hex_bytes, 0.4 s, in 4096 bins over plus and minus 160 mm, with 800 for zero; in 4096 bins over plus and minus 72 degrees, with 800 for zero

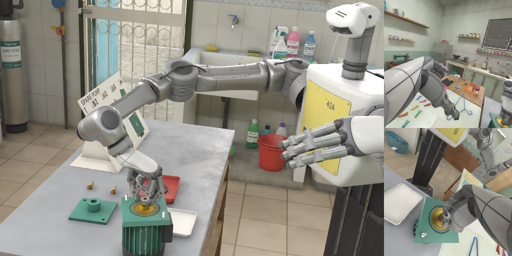R -83 639 1065, 0 100 0, 98 0 -18, 19, tips 15 32 134, 26 67 136, 7 67 136, -11 46 60. L 220 328 733, -67 62 40, 69 32 65, 104, tips 9 10 133, 25 -112 135, 7 -113 135, -11 -113 131. Base. Camera 818, 2 38 93, 100 -6 0

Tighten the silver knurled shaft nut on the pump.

7FF7F98088057FE38DC6E7FC7EB80380882180480E82D7F98008008007F67FC7FD800800800000800800800800800800800800800800800800800800800
